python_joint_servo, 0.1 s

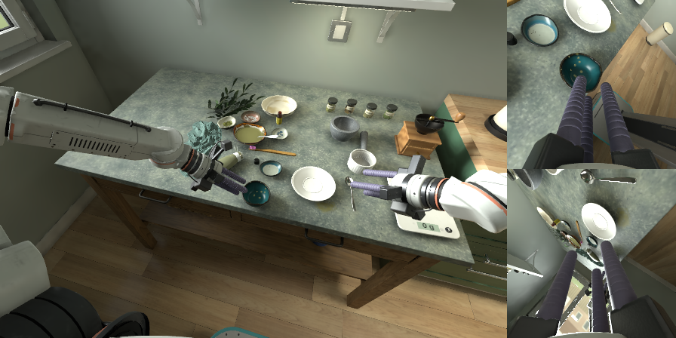R joints 157 26 0 133 103 -23 -73, 558 -159 170, 51 57 -65, -28 -60 -75, 45. L joints 139 56 16 123 -9 -24 143, 517 166 89, 20 -70 -68, -59 -64 49, 28. Torso joints 755. Camera 130 21 650, 63 17 -76, 26 -96 0
right.servo_j([2.743, 0.459, 0.003, 2.313, 1.799, -0.396, -1.271])
right.gripper.move(0.045)
left.servo_j([2.431, 0.982, 0.272, 2.153, -0.161, -0.421, 2.495])
left.gripper.move(0.028)
torso.move(0.755)

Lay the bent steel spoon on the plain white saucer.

right.servo_j([2.746, 0.459, 0.003, 2.313, 1.795, -0.394, -1.266])
left.servo_j([2.403, 0.970, 0.350, 2.063, -0.175, -0.555, 2.471])
